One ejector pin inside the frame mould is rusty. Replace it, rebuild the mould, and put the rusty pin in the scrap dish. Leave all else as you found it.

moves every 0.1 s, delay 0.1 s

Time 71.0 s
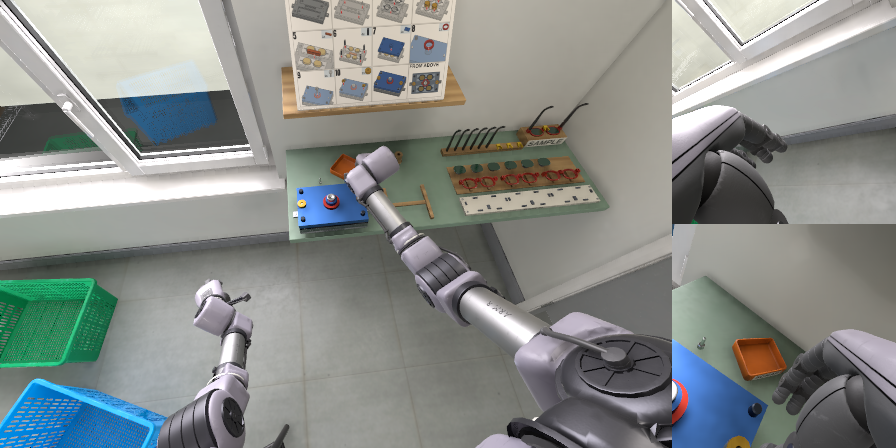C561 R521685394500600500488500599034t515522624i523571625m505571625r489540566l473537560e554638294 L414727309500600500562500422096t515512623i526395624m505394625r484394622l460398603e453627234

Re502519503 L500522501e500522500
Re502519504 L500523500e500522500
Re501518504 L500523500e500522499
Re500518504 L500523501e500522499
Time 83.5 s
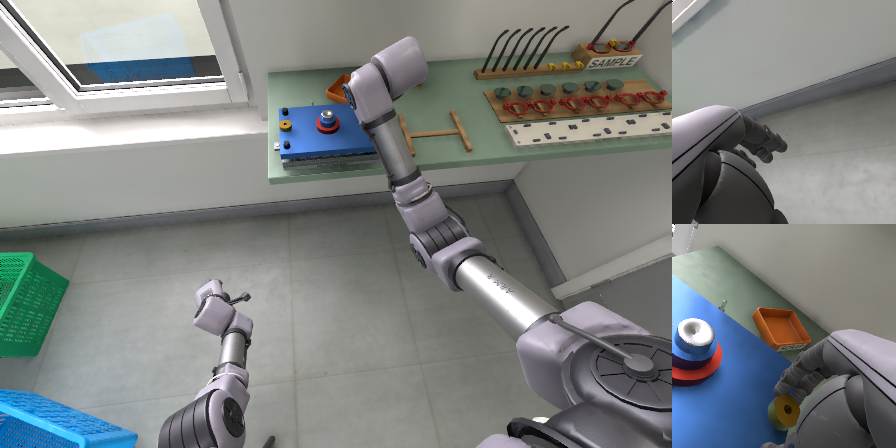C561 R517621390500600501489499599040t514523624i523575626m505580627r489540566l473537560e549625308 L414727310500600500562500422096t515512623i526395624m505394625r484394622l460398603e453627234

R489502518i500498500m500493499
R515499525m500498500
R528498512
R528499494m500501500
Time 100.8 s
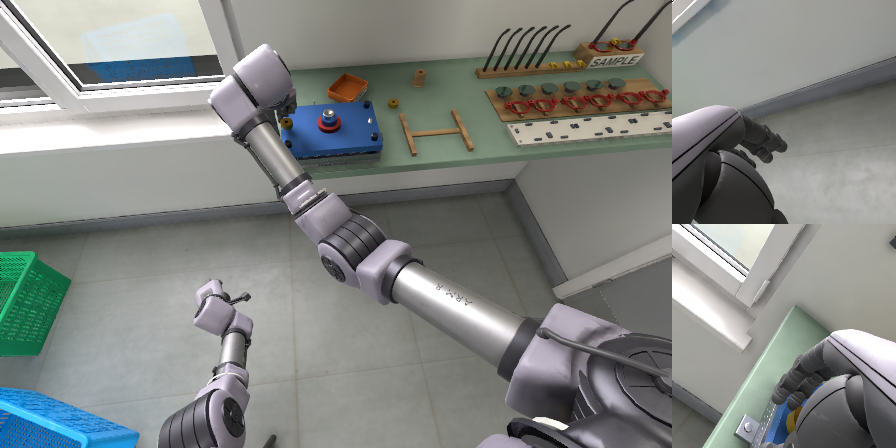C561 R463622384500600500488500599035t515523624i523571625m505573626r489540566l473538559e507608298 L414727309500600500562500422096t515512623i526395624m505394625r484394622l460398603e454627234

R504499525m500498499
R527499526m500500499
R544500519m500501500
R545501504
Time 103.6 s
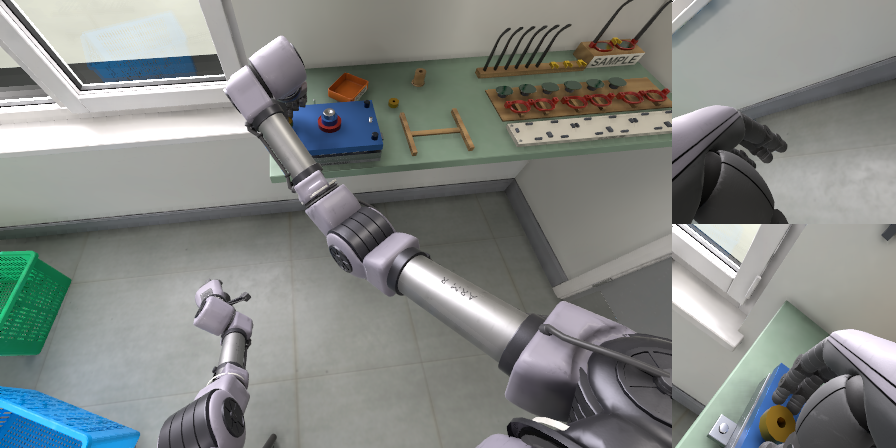C561 R470621388500600500488500599033t515523624i523571625m505571625r489540566l473538559e511607301 L414727309500600500562500422096t515512623i526395624m505394625r484394622l460398603e454627234

Rt500502500i500496500m500496500
R500500500500501500500t500504500i500495500m500495500
Ri500495500m500495500
R499500500500499500500t500500501i500495500m500495500
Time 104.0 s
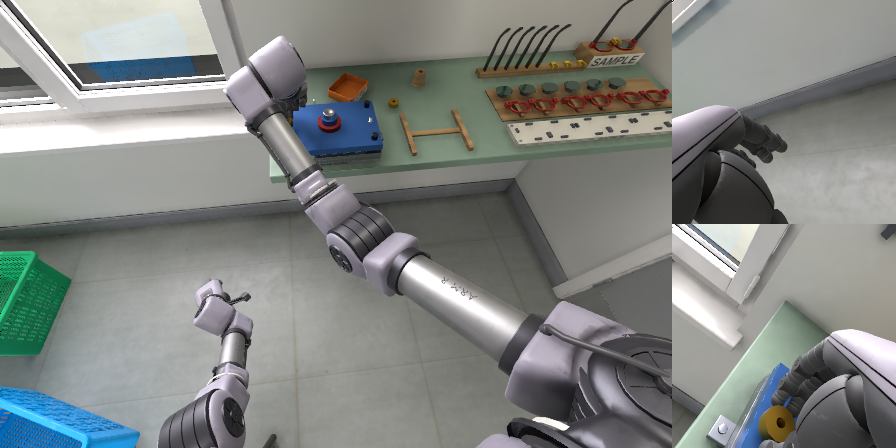C561 R470621388500600500489500599028t515525624i522567625m505567625r489540566l473538559e511607301 L414727309500600500562500422096t515512623i526395624m505394625r484394622l460398603e454627234

Rt500498500i500495500m500495500
Ri499495500m500495500
Rt500503500i500499500m500499500
R500500500500499500500t501510498i500497498m500497498r500500499l500500499
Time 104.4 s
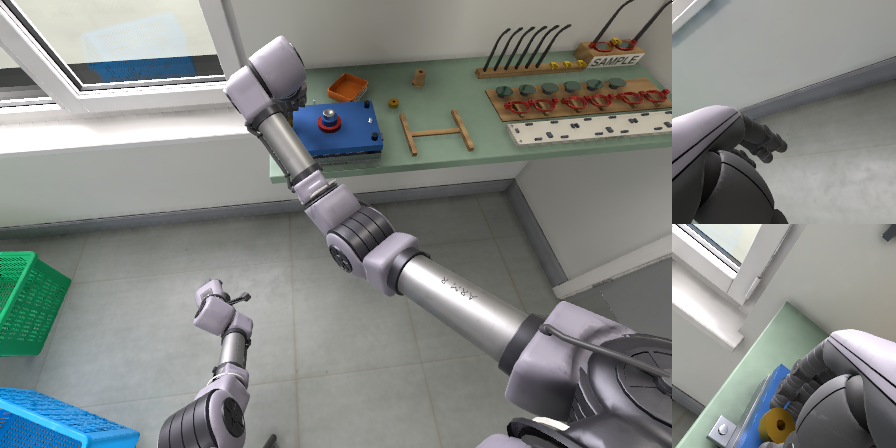C561 R470621389500600500487500599025t515523624i522563626m505563626r489540566l473538559e511607301 L414727309500600500562500422096t515512623i526395624m505394625r484394622l460398603e454627234

R500500499500493500500t501516497i500494498m500495497r500500497l500500497
R501499500500486500500t501519495i499491497m500492496
R501498501500482500500t501517496r500500497
R500496501500482500500i499490497m500491496r500500497l500500498
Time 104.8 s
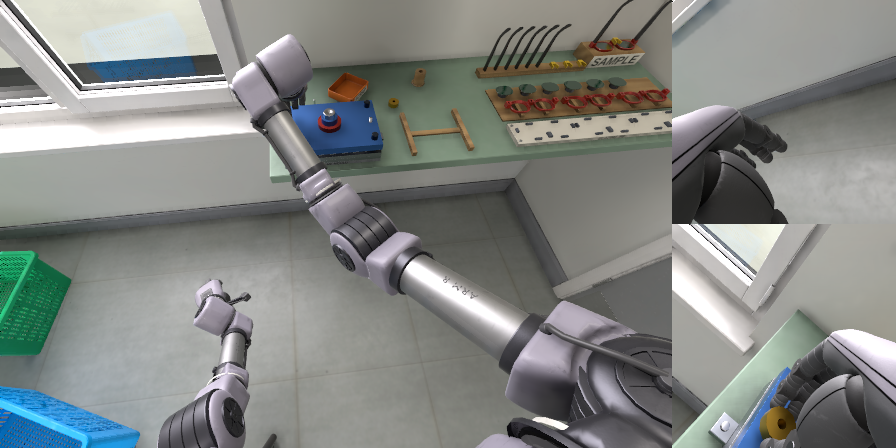C561 R470621388500600500473500596022t515526624i522563625m505563625r489540563l473538557e512608302 L414727309500600500562500422096t515512623i526395624m505394625r484394622l460398603e454627234

R500492500500486500500m500491497l500500498
R502489501500492500500t502514497i499492498m500493498r500500497l500500498
R507488504t502513497i499494498r500501497l500500498
R513488509500501501500t502512497m500494498l500501498
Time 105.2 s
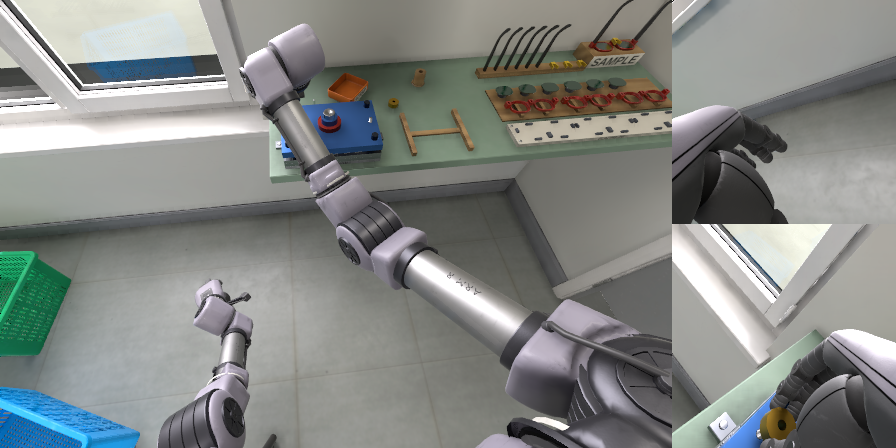C561 R471618389501600500457500590022t515526624i522562625m505563625r489540560l473538555e515608304 L414727309500600500562500422096t515512623i526395624m505394625r484394622l460398603e454627234

R525489516500504501500t501514496i499493498m500493497r500501498l500501498
R535491522500506500500t501516496i499492498r500501498l500501498
R541494526500507500500t501518495m500492496l500501498
R543496528500507500500i499491497r500501499
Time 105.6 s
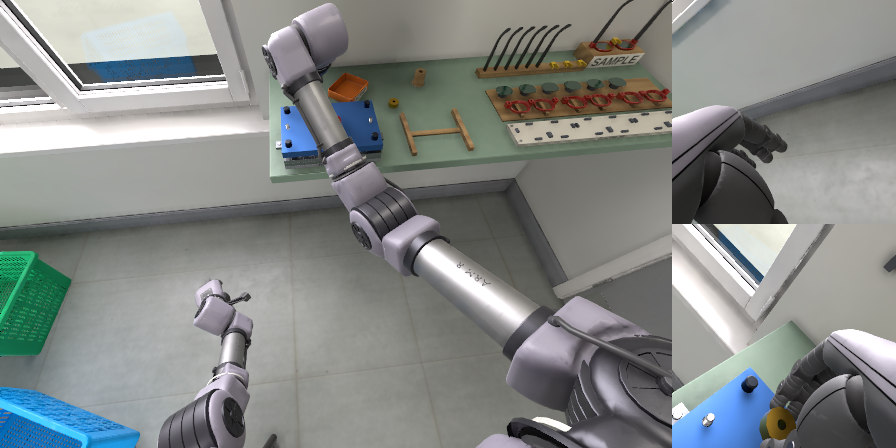C561 R483613397500600500463500593022t515526624i522563625m505563625r488542557l473539552e520605310 L414727309500600500562500422096t515512623i526395624m505394625r484394622l460398603e454627234

R542499528500507500500t502517495r500501499l500501499
R542501527500507500500
R543504527500507500500t502515497i499493498m500493498
R543508527501507499500t502512497i500495498m500494498
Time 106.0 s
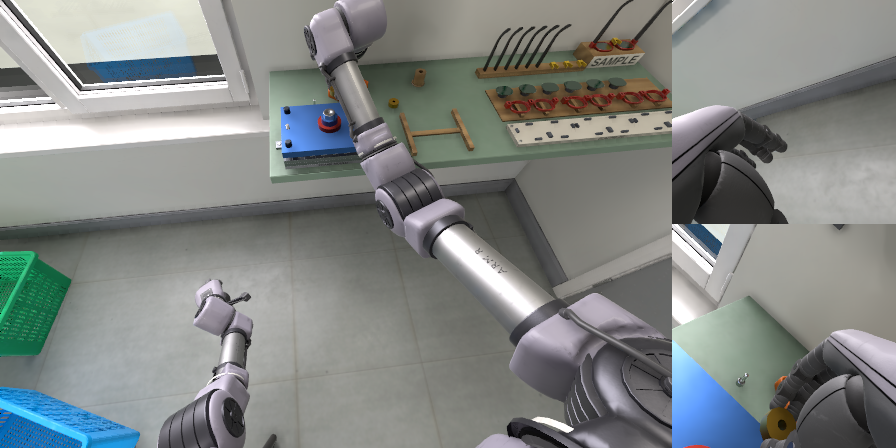C561 R502613409500600500473500596022t514526624i522562625m505563625r488543556l472540551e531602317 L414727309500600500562500422096t515512623i526395624m505394625r484394622l460398603e454627234

R540512526501507499500t502513497i500494498
R540517526500507500500t502515496i499493498m500493497
R536524524500506500500t502517496i499492498m500492497
R531531520501505500500t502518495
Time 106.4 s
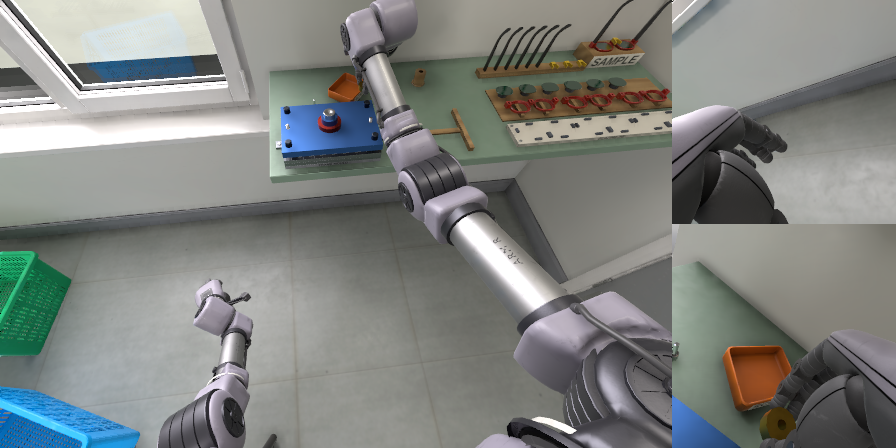C561 R520620421500600499483501599022t515526624i522563625m505563625r488543556l472540551e540598322 L414727309500600500562500422096t515512623i526395624m505394625r484394622l460398603e454627234

R522535513501504500500i499491497
R512535507
R504527503
R500516501
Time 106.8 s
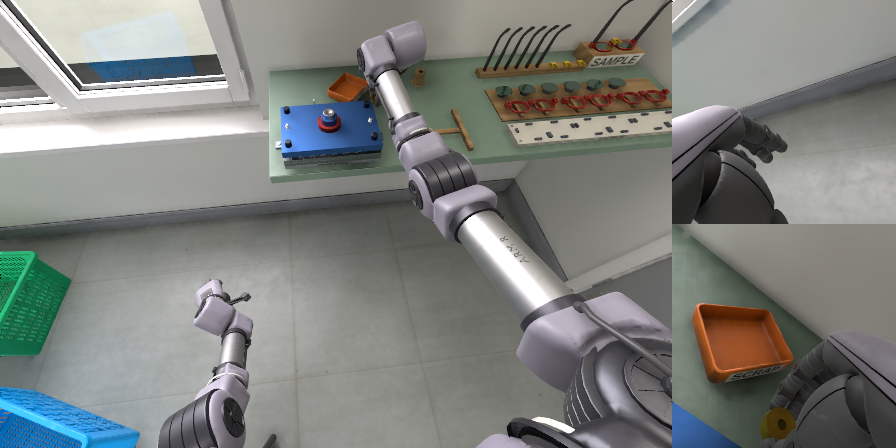C561 R528634426500600500487500599022t515526624i522563625m505563625r488543556l472540551e545598323 L414727309500600500562500422096t515512623i526395624m505394625r484394622l460398603e454627234

R499507500t502515496i499493498m500493497
Rt502512497i500494498m500494497
hold
Rt501512497m500494498
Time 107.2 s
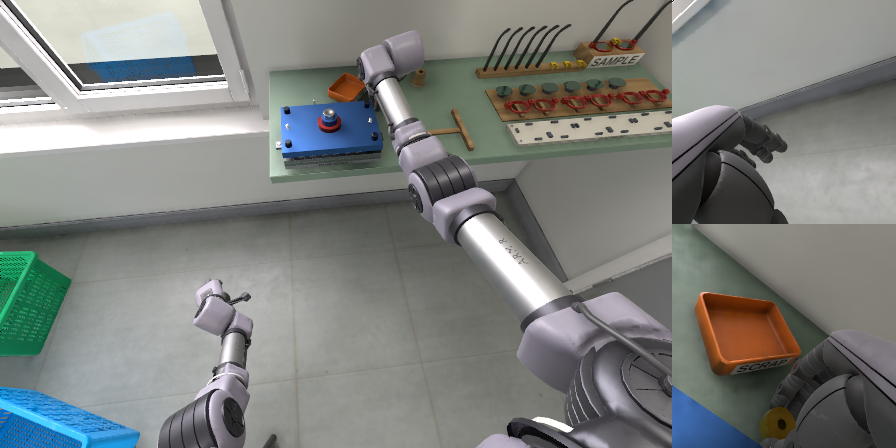C561 R528637426500600500487500599022t515526624i522563625m505563625r488543556l472540551e545600322 L414727309500600500562500422096t515512623i526395624m505394625r484394622l460398603e454627234

Rt501509498i500495499m500496499
R500500500500501500500t500503500i500498500m500498500
Rt500499500i500501500m500500499
Rm500501500
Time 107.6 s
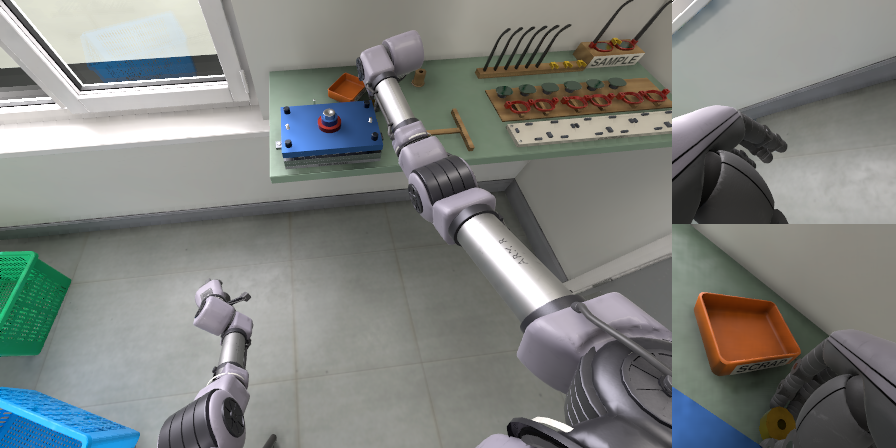C561 R528637426500600500488500599024t515525625i522563626m505563626r488543556l472540551e545600322 L414727309500600500562500422096t515512623i526395624m505394625r484394622l460398603e454627234

R500501500i500501500
Rt500499500i500501500m500501500
R500499500t500497500i500503500m500503500
R500490500t500493500i501508500m500509500r500499503l500499502
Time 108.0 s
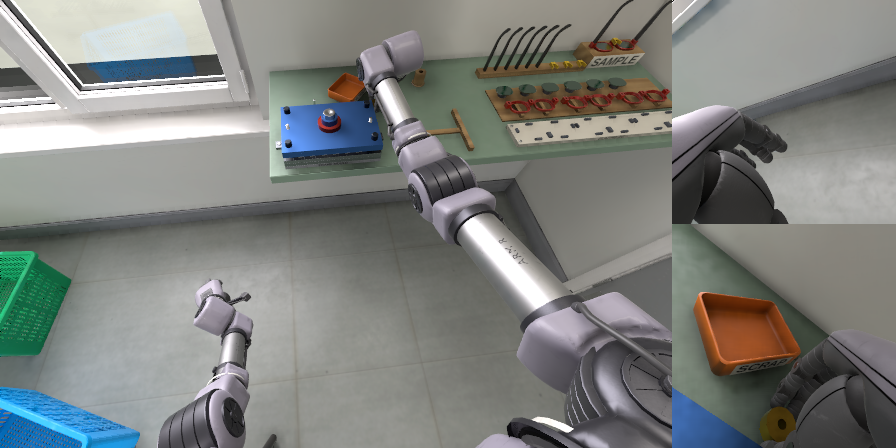C561 R528637426500600500488500599026t515524624i522565625m505565625r488543556l472540551e545600322 L414727309500600500562500422096t515512623i526395624m505394625r484394622l460398603e454627234

R499478499t500491500i501511500m500511500r500499505l500498505
R495465495t500490500i501512500m500512500r500499506l501498506
R490456489t500490500i501512500m500512500r500499506l500499505
R481458480500499500500t500489500i501512500m500512500r500499505l500500504
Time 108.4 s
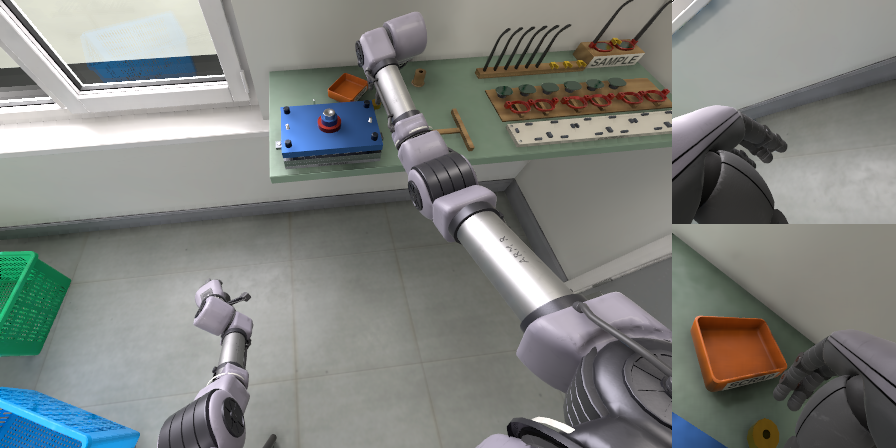C561 R527625424500600500488500599048t515514625i523577625m505577625r488542561l473538556e544598323 L414727309500600500562500422096t515512623i526395624m505394625r484394622l460398603e454627234

R474466473i501509500m500509500r500499504
R468476467t500496500
R465483463
R463491461i500501500m500501500
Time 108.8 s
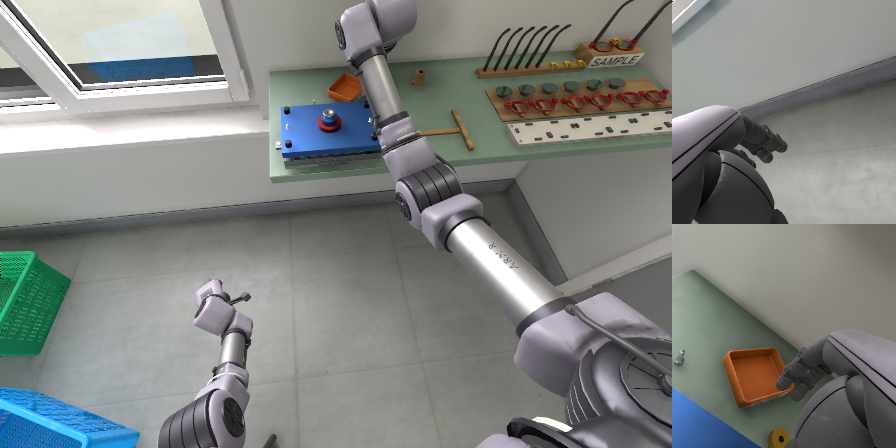C561 R515612412500600501488499599068t515505625i524587626m505588625r489540566l473538559e540602320 L414727309500600500562500422096t515512623i526395624m505394625r484394622l460398603e454627234

R462499460
R465508463500500500500
R470516469
R481524480
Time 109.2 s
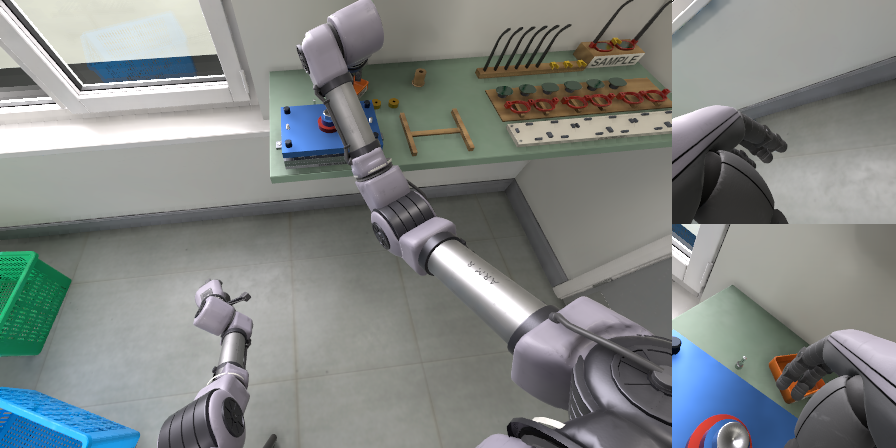C561 R500612395500600502488498599068t515505625i524588626m505588625r489540566l473538559e530611312 L414727309500600500562500422096t515512623i526395624m505394625r484394622l460398603e454627234

R492527492
R499523499
R500517500
R500508500
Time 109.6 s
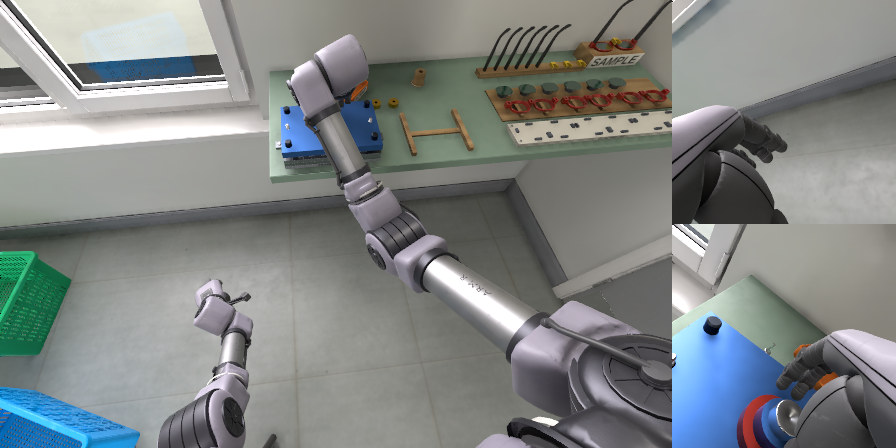C561 R496622392500600501488499599068t515505625i524588626m505588625r489540566l473538559e528618306 L414727309500600500562500422096t515512623i526395624m505394625r484394622l460398603e453627234

hold
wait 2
R500500500t500503500i500497500m500496500
R500498500t500504500i500496500m500495500
Ri500495500m500495500
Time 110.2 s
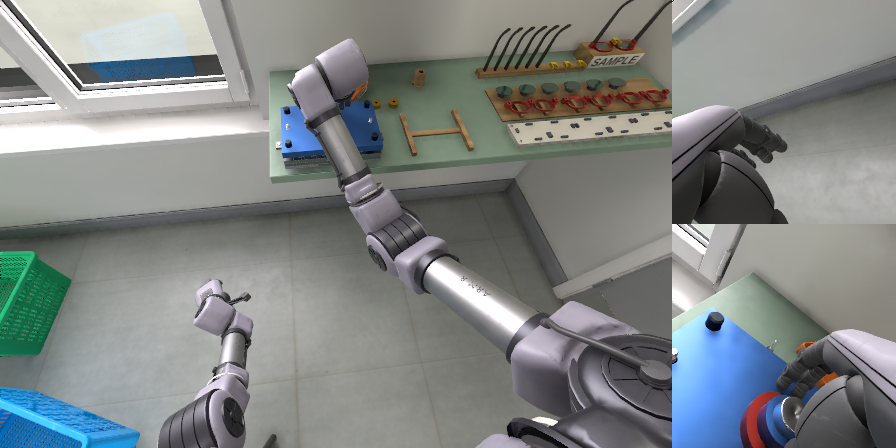C561 R496623392500600501488499599066t515506625i524587626m505586625r489540566l473538559e528619305 L414727309500600500562500422096t515512623i526395624m505394625r484394622l460398603e454627234

Rt500504500i500495500m500495500
Rt500504500i500495500m500495500
Rt500504500i500495500m500495500
Rt500499500i500495500m500495500
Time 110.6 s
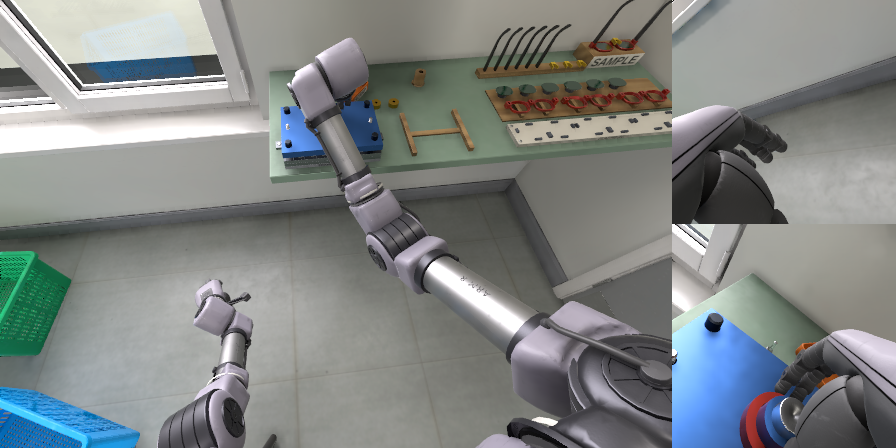C561 R496623392500600501488499599055t515510625i524581626m505580625r489540566l473538559e528619305 L414727309500600500562500422096t515512623i526395624m505394625r484394622l460398603e454627234

Ri500495500m500495500
Rt501503500i500499500m500499500
Rt501511499i500498499m500498499r500500498l500500499
Rt501517498i500496499m500496498r500500497l500500497
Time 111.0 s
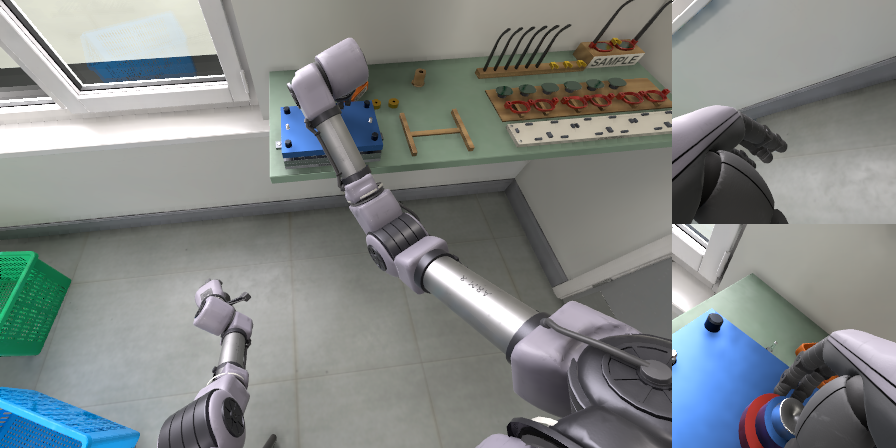C561 R496623392500600501488499599054t515509625i523578626m505577626r489540566l473538559e528619305 L414727309500600500562500422096t515512623i526395624m505394625r484394622l460398603e454627234

Rt501516498i500494499m500494498
Rt501516498i499492499m500492498r500500497
Ri499491499r500500497l500500498
Rl500500498
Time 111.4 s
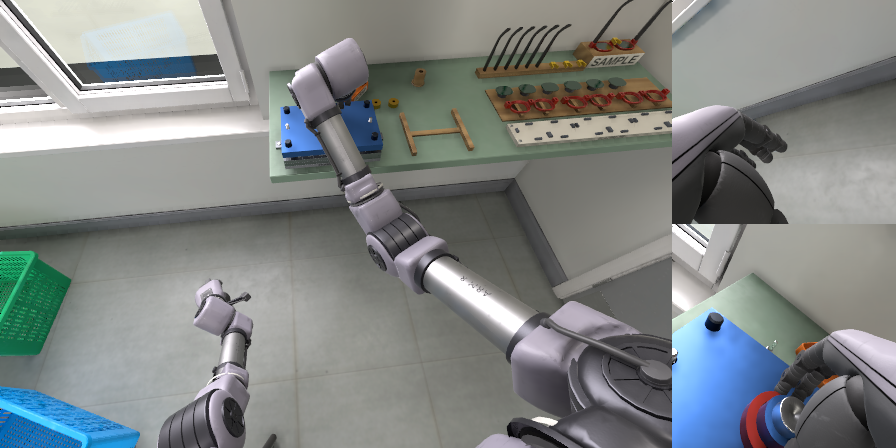C561 R496623392500600501488499599051t515512624i523578625m505577625r489540562l473538556e528619305 L414727309500600500562500422096t515512623i526395624m505394625r484394622l460398603e454627234

R500499500r500500497l500500498
R500493500l500501498
R500487500
R500483501r500501498l500501498
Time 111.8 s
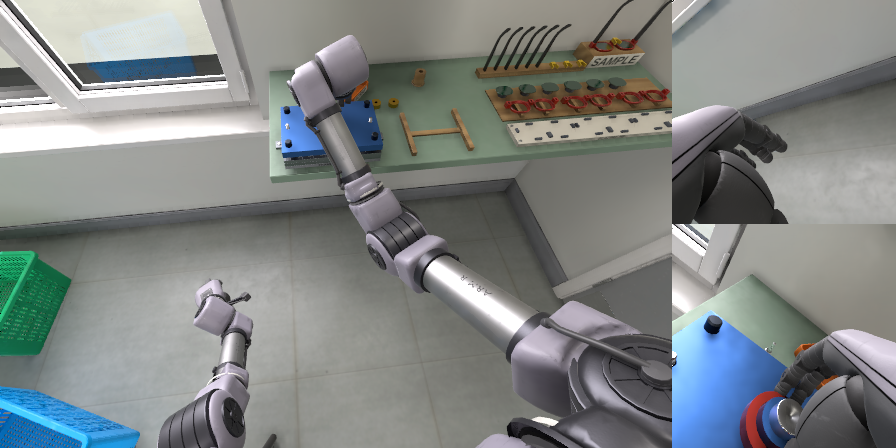C561 R496621392500600501488499599051t515512624i523578625m505577625r489540559l473539554e528618306 L414727309500600500562500422096t515512623i526395624m505394625r484394622l460398603e454627234

R500481501
R500480500
R502479500t500515498r500501498l500501499
R510476501
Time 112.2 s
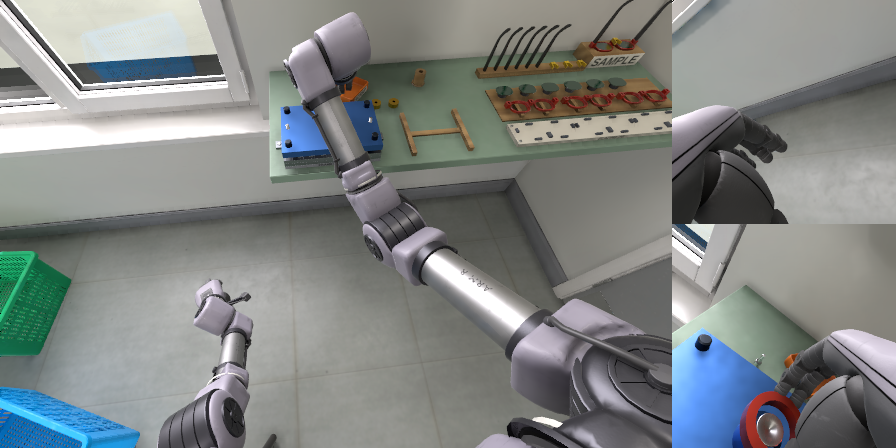C561 R496612392500600501488499599051t515512624i523578625m505577625r488541557l472539552e526614308 L414727309500600500562500422096t515512623i526395624m505394625r484394622l460398603e454627234

R518474502
R523482503
R524493503
R520514502
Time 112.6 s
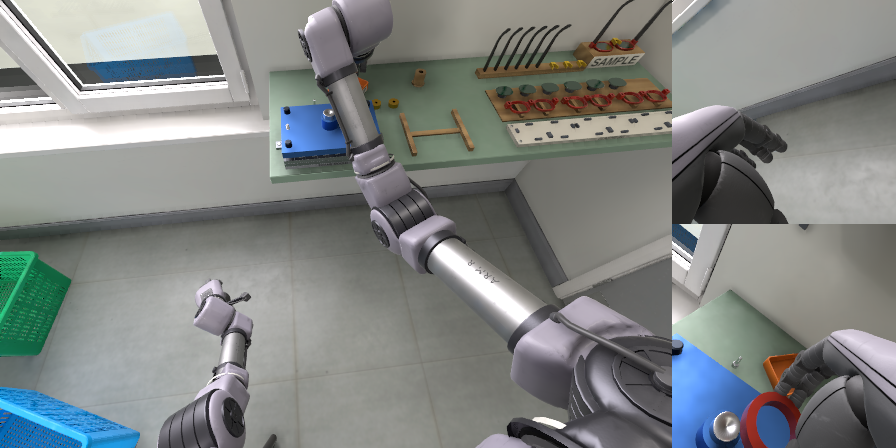C561 R504603393500600502488499599051t514512624i523578625m505577625r488542556l472540551e529610312 L414727309500600500562500422096t515512623i526395624m505394625r484394622l460398603e454627234

R515531502
R509538501
R504536500
R501527500t502516499r500501500l500500499
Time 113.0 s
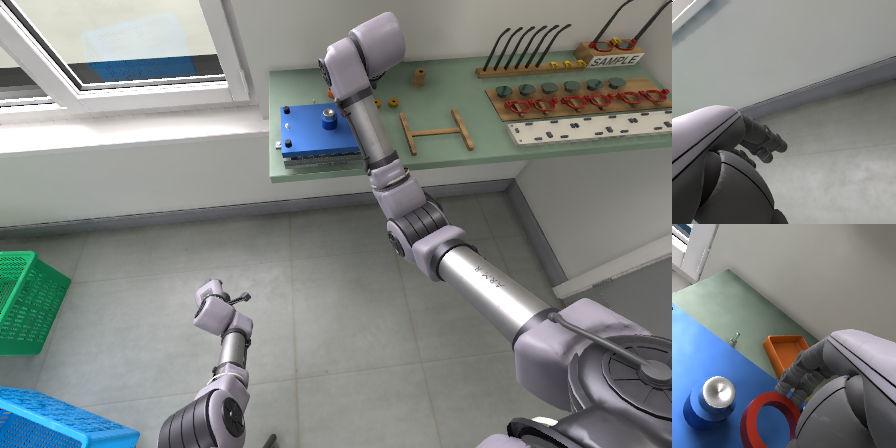C561 R510616393500600501488499599051t514512624i523578625m505577625r488542556l472540551e538617311 L414727309500600500562500422096t515512623i526395624m505394625r484394622l460398603e453627234

R500517500
R500508500
hold
hold
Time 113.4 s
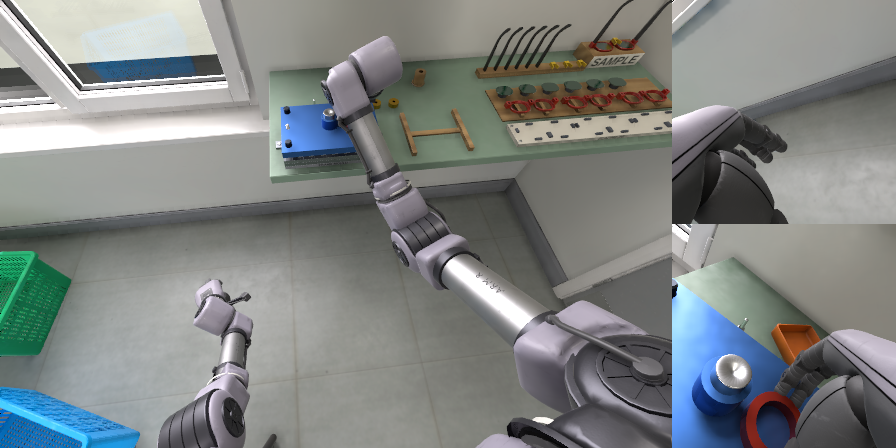C561 R510623393500600501488499599051t514512624i523578625m505577625r488543556l472540551e540622308 L414727309500600500562500422096t515512623i526395624m505394625r484394622l460398603e454627234

Rt501513499i500494500m500494499
R500500501500501500500t500505500i500498500m500498500
Rt500499500i500501500m500501500
R500500500500500500500
R500500499500499500500t500499500i500501500m500501500
